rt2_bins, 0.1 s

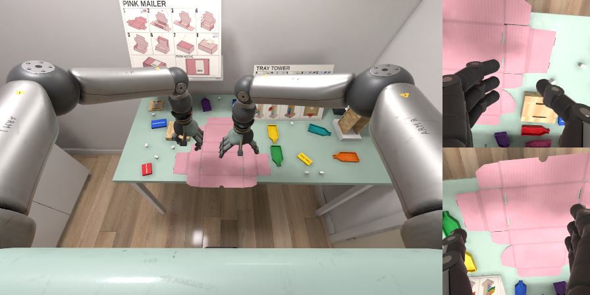R 544 -72 982, 0 -1 -100, 2 100 -1, 126, tips 0 -75 145, 23 74 147, 0 74 147, -23 74 147. L 582 136 983, -1 1 -100, 2 100 1, 47, tips 0 35 145, 23 -29 146, 0 -29 146, -23 -29 146. Base. Head 0 56. Camera 128 0 1629, 56 0 -83, 0 -100 0

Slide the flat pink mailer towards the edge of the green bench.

0 128 128 119 128 128 128 0 128 128 128 128 128 128 128 128 128 128 128 128 128 128 119 128 128 128 163 128 128 128 128 128 128 128 128 128 128 128 128 128 128 128 128 128
